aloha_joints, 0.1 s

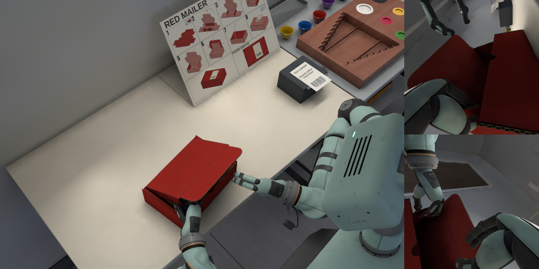R joints 59 47 -94 140 -27 -102 99, 399 -41 136, 92 14 -36, 24 54 81, 26, tips 12 20 104, 18 59 105, 4 59 105. L joints 72 62 -102 128 -33 -76 102, 488 101 91, 92 -10 -39, -18 76 -62, 0, tips 12 -33 103, 17 -41 104, 1 -48 104. Torso joints 211. Base. Camera 55 438 1116, 42 -42 -80, -72 -70 -1
[1.256, 1.088, -1.778, 2.230, -0.580, -1.332, 1.786, 0.00, 0.012, -0.033, 0.103, 0.017, -0.041, 0.104, 0.001, -0.048, 0.104, 1.027, 0.826, -1.633, 2.451, -0.472, -1.782, 1.736, 0.32, 0.012, 0.020, 0.104, 0.018, 0.059, 0.105, 0.004, 0.059, 0.105, 0.211, 0.000, 0.000, 0.000]

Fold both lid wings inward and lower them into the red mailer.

[1.251, 1.086, -1.778, 2.226, -0.586, -1.334, 1.792, 0.00, 0.022, -0.055, 0.092, 0.017, -0.026, 0.095, 0.004, -0.037, 0.098, 0.929, 0.652, -1.527, 2.426, -0.412, -1.926, 1.715, 0.32, 0.012, 0.021, 0.104, 0.018, 0.059, 0.105, 0.004, 0.059, 0.105, 0.212, 0.000, 0.000, 0.000]
